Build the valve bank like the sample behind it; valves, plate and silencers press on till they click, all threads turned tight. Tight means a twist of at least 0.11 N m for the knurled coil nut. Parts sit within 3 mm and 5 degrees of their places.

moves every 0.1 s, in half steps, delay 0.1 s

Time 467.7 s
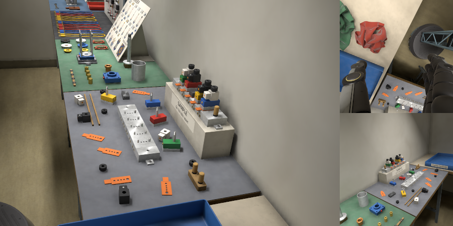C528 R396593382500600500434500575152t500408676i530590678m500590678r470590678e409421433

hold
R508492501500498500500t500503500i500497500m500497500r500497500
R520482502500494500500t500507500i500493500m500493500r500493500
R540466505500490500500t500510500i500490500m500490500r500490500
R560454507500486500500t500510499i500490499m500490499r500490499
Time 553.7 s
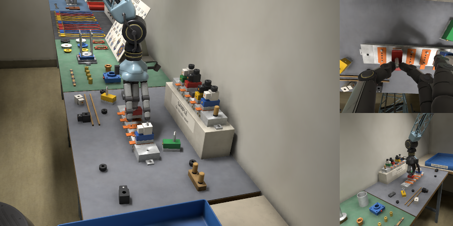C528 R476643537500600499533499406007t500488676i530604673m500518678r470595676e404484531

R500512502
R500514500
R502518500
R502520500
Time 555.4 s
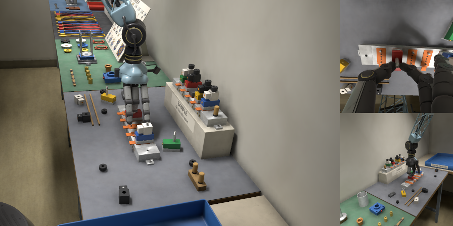C528 R476645537500600499533499406007t500488676i530604673m500518678r470595676e406485531

hold
hold
R500498500
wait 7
R500500500t500526486i500501499m500460477
Rt500517491i500507495m500470485r500509496
Rt500502497i500515489m500488495r500517491
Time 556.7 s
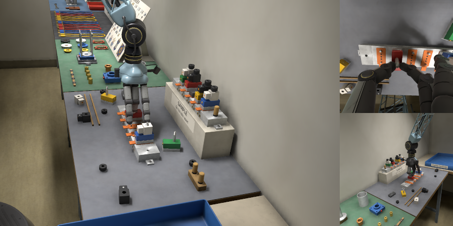C528 R476645537500600499533499406007t500488676i530604672m500518678r470595676e406485531

Rt500492500i500517487m500500499r500522487
Rt500491500i500513490m500502500r500518488
Rt500491501i500508493r500512490
Rt500496501r500506494
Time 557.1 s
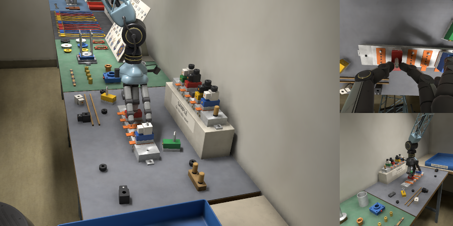C528 R476645537500600499533499406014t500481675i530623659m500518678r470619662e406485531

Rr500505496
Rr500503497
Rr500503497
Rr500505496
hold
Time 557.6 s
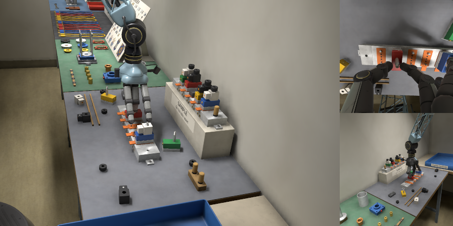C528 R476645537500600499533499406017t500479676i530625657m500519678r470618662e406485531

Rr500503497
R500496500t500498500m500502500r500504496
R500482500t500495500m500506500r500505496
R500464504t500491500m500509500r500505496
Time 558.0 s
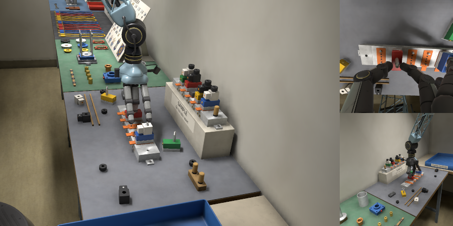C528 R476645537500600499533499406018t500478676i530625657m500520678r470620662e405485531

R497444512t500489500m500510500r500504496
R494438530t500489500m500510500r500501499
R488454567500504500500m500507500r500502498
R481478600
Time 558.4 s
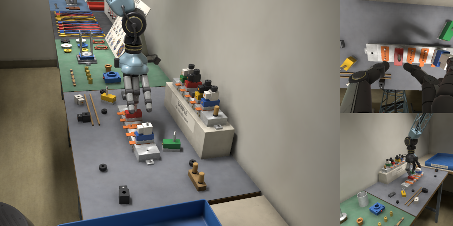C528 R475635539501600499533499405040t500468676i530625657m500530678r470623659e399480531

R479500620500504502500
R477512624500504502500
R477520622500506500500
R477526622500506500500
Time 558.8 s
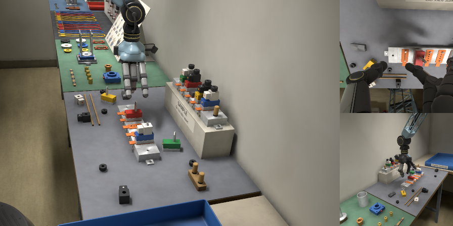C528 R471634562500600499529499404047t500464676i530625657m500534678r470623659e395481543

R477532620502504500500
R480534614502504500500
R481534600502504500500
R484534583e503532543
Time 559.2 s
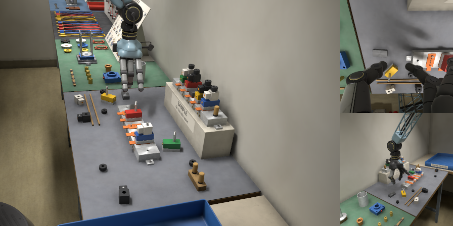C528 R467640586500600499526499403048t500463676i530625657m500534678r470623659e393487557

R489530555502502500500e505524527
R494524533e506518517
R496512516e503508508
Re500502502
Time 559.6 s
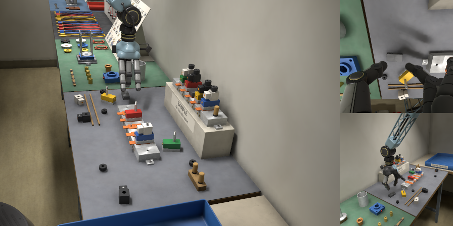C528 R464646599499600499524499403048t500463676i530625657m500534678r470623659e393493565

hold
hold
R500500500
hold
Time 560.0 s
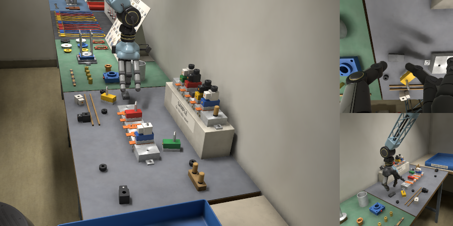C528 R464646600499600500524500403048t500463676i530625657m500534678r470623659e393494565

R500510500
R500524500500498498500
R500540498
R500548498500496498500
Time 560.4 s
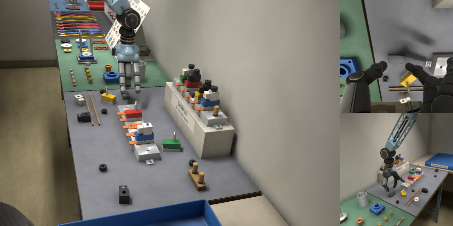C528 R464650600500600500525500403048t500463676i530625657m500534678r470623659e394495566

R500544498500498500500
R500534500
R500518500
R500508502
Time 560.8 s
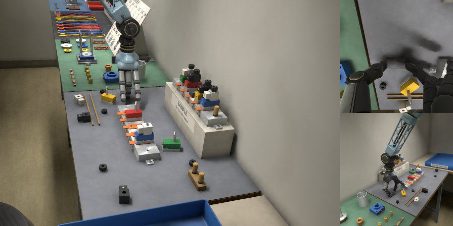C528 R464658600500600500526500403048t500463676i530625657m500534678r470623659e398500568

R500500502
hold
Rt500501499r500502498
Rt500505500m500496500
R500502500m500495500
Rt500505500m500495500
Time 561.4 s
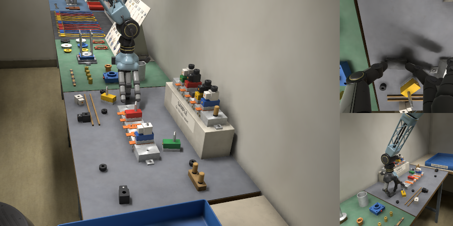C528 R464658600500600500526500403045t500465676i530625657m500534678r470622659e398500568

Rt500506500m500495500
Rm500494500
Rt500506500
Rt500506499m500493499
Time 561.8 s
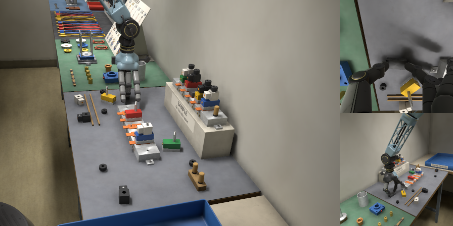C528 R464658600500600500526500403040t500469676i530625657m500532679r470622659e398500568

Rt500506499m500493499
R500502500t500506499
Rt500501500m500493499
hold
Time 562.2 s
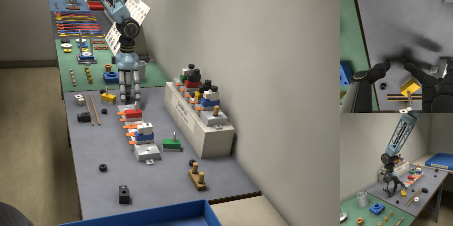C528 R464658600500600500526500403035t500472676i530625657m500530679r470622659e398500568

Rt500508498i500498502m500488497r500501499
Rt500519493i500496504m500473490r500498501
Rt500529488i500493506m500459481r500495504
Rt500530487i500492506m500456479r500493506
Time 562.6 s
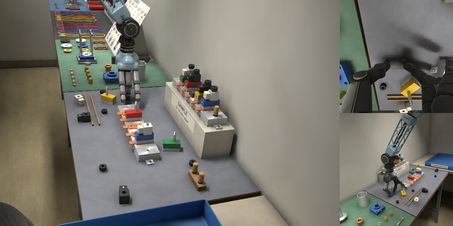C528 R464658600500600500526500403034t500472676i530622659m500529679r470618662e398500568

Ri500492506r500494504
Ri500492506r500496503
Ri500492505r500496503
R500500500i500492505r500494504
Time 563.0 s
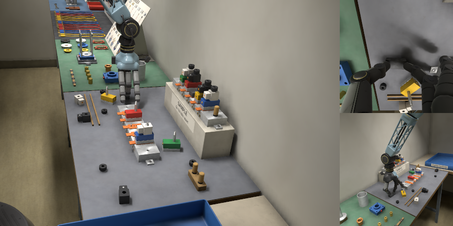C528 R464658600500600500526500403034t500472676i530612667m500529679r470611668e398500568

R500492498i500492505r500497502
R500480496500498500500i500492505
R504464482500488500500i500492504r500499500
R509456463500476500500i500493504r500499500
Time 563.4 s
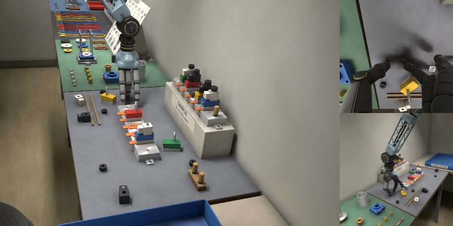C528 R464655600500600500527500404034t500472676i530602673m500529679r470607671e397499567

R516450437500462500500i500494503r500498501
R518446418500450500500r500495503
R524442404500442500500
R525442394500436502500
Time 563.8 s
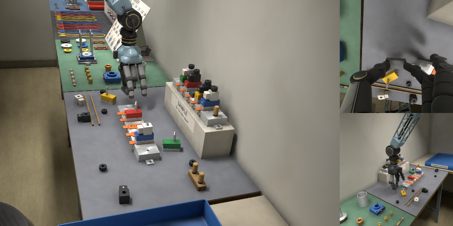C528 R468645586501600500554499416034t500472676i530595676m500529679r470603673e397491556

R528444389500432502500
R528446385500428500500
R528452385500428500500
R528458387500430500500
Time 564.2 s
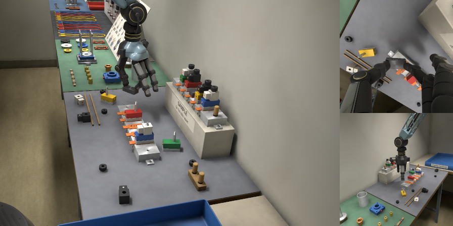C528 R473634563501600500588499452034t500472676i530595676m500529679r470601674e399481536

R528468387500430502500
R528476385500428502500
R528492387500430500500e517498409
R527520395500434500500e528512417
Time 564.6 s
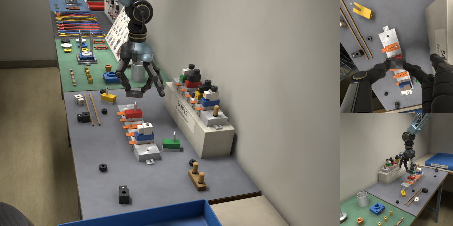C528 R479627540500600501600500502034t500472676i530595676m500529679r470601674e401477516

R521548416498448500500e538526438
R512572453498470500500
R502574484500488500500
R498560500
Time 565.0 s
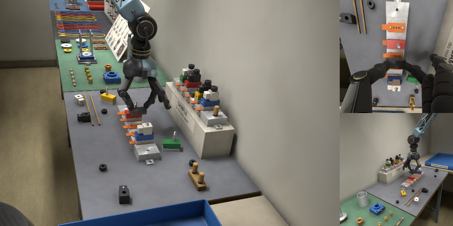C528 R483638525500600501594500533034t500472676i530595676m500529679r470601674e408482503

R500538500
hold
hold
hold
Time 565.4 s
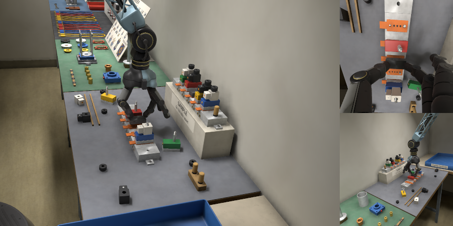C528 R483645525500600501594500533034t500472676i530595676m500529679r470601674e413486503

R500500500
R500502502498500500500
R498504502
R496506503498500500500
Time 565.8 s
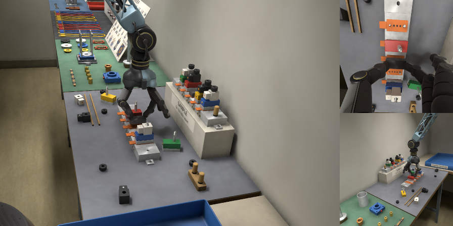C528 R483645526500600500594500533034t500472676i530595676m500529679r470601674e413486504

R496508501
R498510500498500498500
R500510500
R500510500
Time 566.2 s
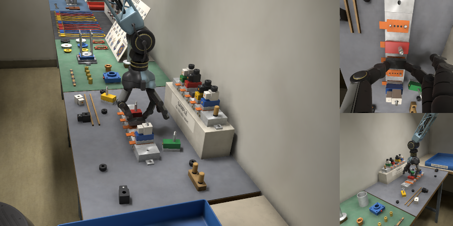C528 R482647526501600499594500533034t500472676i530595676m500529679r470601674e413487506

R500508500
R500508500
R500508502
R500510502
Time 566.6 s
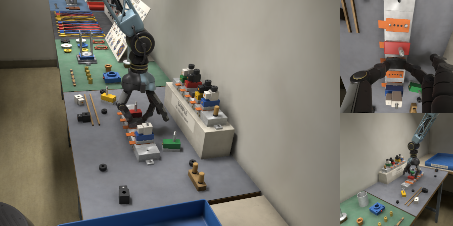C528 R482649526501600499594499533034t500472676i530595676m500529679r470601674e414488506

R500510500
R500514500
hold
R500500500
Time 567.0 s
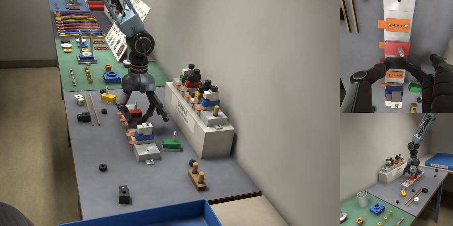C528 R482650526501600499594499533034t500472676i530595676m500529679r470601674e415488506

hold
hold
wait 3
R500500502
R500504502502502502500
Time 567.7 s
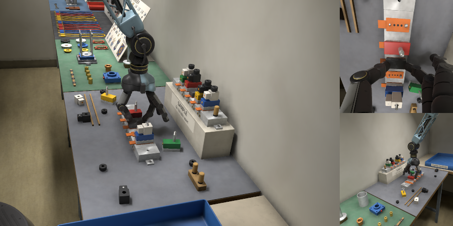C528 R482650526501600499594499533034t500472676i530595676m500529679r470601674e415488506

R498508504
R498514504
R498518504
R498522502
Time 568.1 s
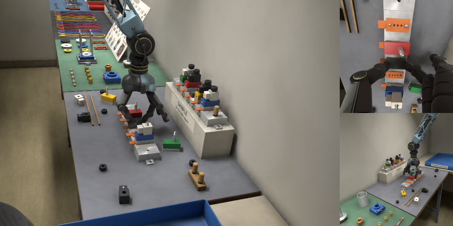C528 R482650526501600500594500533034t500472676i530595676m500529679r470601674e415489506

R498526502
R498532502
R498536502
R502502500500500500500
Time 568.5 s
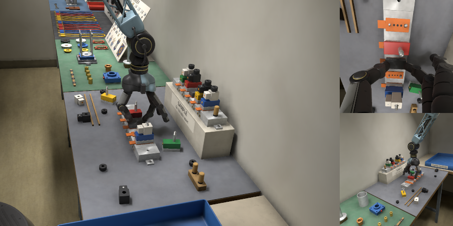C528 R482650526501600499594500533035t500471676i530595676m500529678r470601674e416489506

R500502502
R498502502
hold
hold
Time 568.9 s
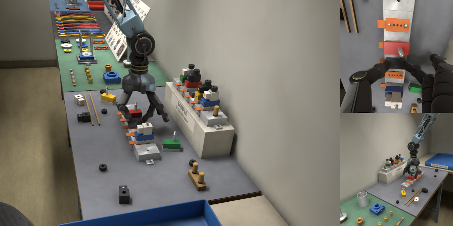C528 R482650526501600499594500533034t500471676i530595676m500529678r470601674e415489506

hold
R498498502500500502500
R498496504
hold
hold
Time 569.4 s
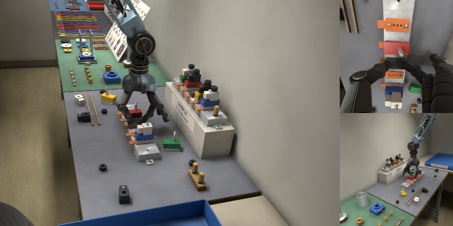C528 R483650526500600499594500533034t500471676i530595676m500529678r470601674e415489506

R500498500500500500500
hold
hold
hold
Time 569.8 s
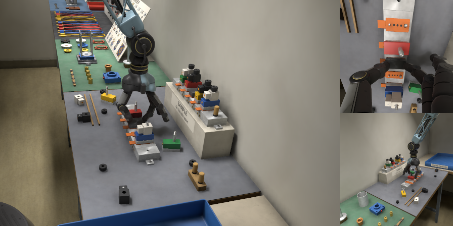C528 R482650526501600499594499533034t500471676i530595676m500529679r470601674e415489506

R500500500500500500500
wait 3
Rm500458480r500500499
Rt500521492i500509496m500469487r500507496
Rt500505498i500522487m500489496r500515491
Rt500495500i500522486m500503500r500516489
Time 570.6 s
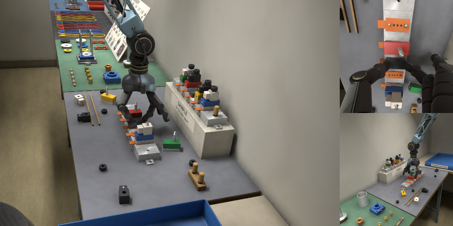C528 R482650526501600500594499533034t500471676i530601674m500529678r470605672e415489506

Rt500493500i500516489m500504500r500511492
Rt500493500i500511491m500505500r500510492
Rt500494500i500507494r500508493
Rt500497500m500501500
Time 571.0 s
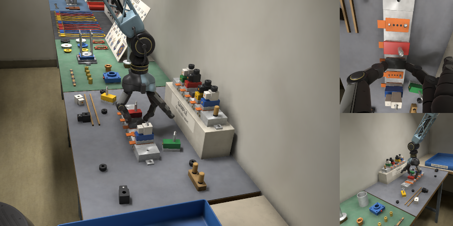C528 R483650526501600499594499533044t500465676i530622659m500532678r470621660e415489506

Rt500500499
Rt500501500r500504496
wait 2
R498482502500500502500t500499500m500502500r500503497
R498464504
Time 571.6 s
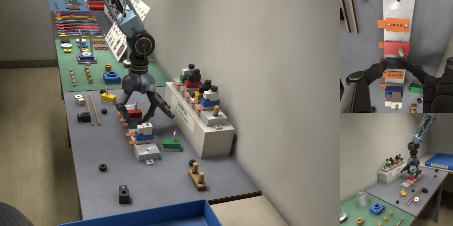C528 R482650526501600499594500533045t500464676i530625657m500533678r470621660e415489506

R495442507500494500500
R490434515500482500500
R480430534500458500500r500503497
R467438554502436502500
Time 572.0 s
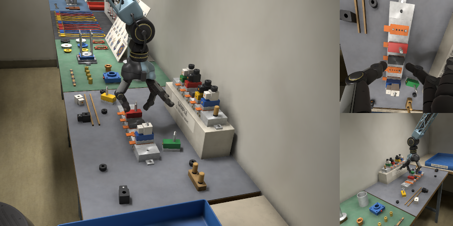C528 R481638528500600499591500541048t500463676i530625657m500535678r470620661e409483505

R457454573502416502500
R451470583500404502500r500503497
R451482589500398500500
R449492588502396500500r500503497
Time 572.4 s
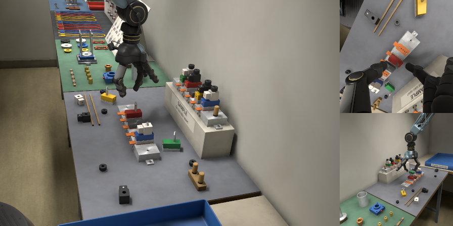C528 R472629543500600500550500587048t500463676i530625657m500535678r470618663e402477504

R447500586502396502500r500507494e509506493
R449506586500398502500e516514498
R449514588500398500500r500507493
R449518588502398500500r500503497
